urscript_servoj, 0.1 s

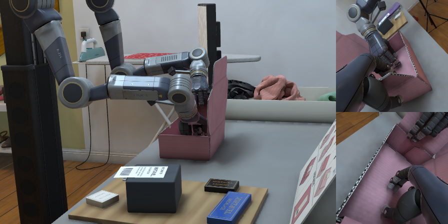R joints 3 30 -21 58 47 -79 -82, 481 -35 777, 1 0 -100, -2 100 0, 35, tips 15 21 124, 23 71 125, 6 72 125, -10 41 63, -22 39 57. L joints 24 16 -15 82 55 -92 -88, 448 126 844, 12 -23 -97, -13 96 -24, 24, tips 15 -17 124, 24 -56 126, 6 -56 126, -9 -43 65, -21 -40 50. Torso joints 630. Base. Camera 954 -1437 1225, -35 91 -22, 94 35 -4
servoj([0.0608, 0.5175, -0.3636, 1.0158, 0.8183, -1.3807, -1.4283]) # right
rq_move(162) # right
set_thumb([0.015, 0.021, 0.124]) # right
set_index([0.023, 0.071, 0.125]) # right
set_middle([0.006, 0.072, 0.125]) # right
set_ring([-0.010, 0.041, 0.063]) # right
set_little([-0.022, 0.039, 0.057]) # right
servoj([0.4138, 0.2818, -0.2587, 1.4253, 0.9648, -1.6000, -1.5350]) # left
rq_move(193) # left
set_thumb([0.015, -0.017, 0.124]) # left
set_index([0.024, -0.056, 0.126]) # left
set_middle([0.006, -0.056, 0.126]) # left
set_ring([-0.009, -0.043, 0.065]) # left
set_little([-0.021, -0.040, 0.050]) # left
set_torso([0.630])
set_base([0.000, 0.000, 0.0000])

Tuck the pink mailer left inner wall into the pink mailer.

servoj([0.0582, 0.5195, -0.3620, 0.9866, 0.8256, -1.3713, -1.4448]) # right
rq_move(172) # right
set_thumb([0.015, 0.025, 0.124]) # right
set_index([0.023, 0.071, 0.126]) # right
set_middle([0.006, 0.071, 0.125]) # right
set_ring([-0.010, 0.041, 0.062]) # right
set_little([-0.021, 0.039, 0.056]) # right
servoj([0.4137, 0.2994, -0.2428, 1.2917, 1.0176, -1.5908, -1.5665]) # left
rq_move(212) # left
set_thumb([0.015, -0.020, 0.124]) # left
set_index([0.024, -0.050, 0.126]) # left
set_middle([0.006, -0.051, 0.126]) # left
set_ring([-0.009, -0.041, 0.066]) # left
set_little([-0.023, -0.039, 0.060]) # left
set_torso([0.628])
set_base([0.000, 0.000, -0.0001])
